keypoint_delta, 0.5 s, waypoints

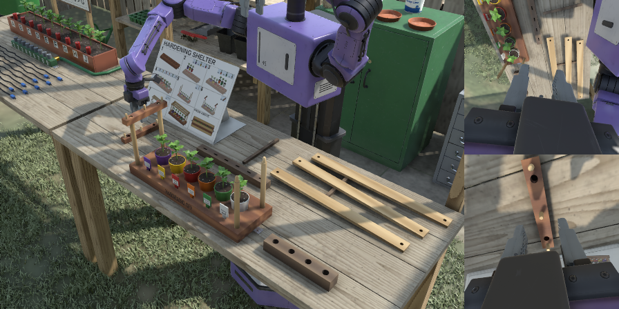R -356 924 1542, 0 100 0, -68 0 73, 46. L 53 445 1313, 0 100 0, 90 0 43, 36. Base. Camera 1008, 0 58 81, 100 1 0

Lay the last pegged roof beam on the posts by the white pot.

R498569499502499502502499502 L500500500 B500500500
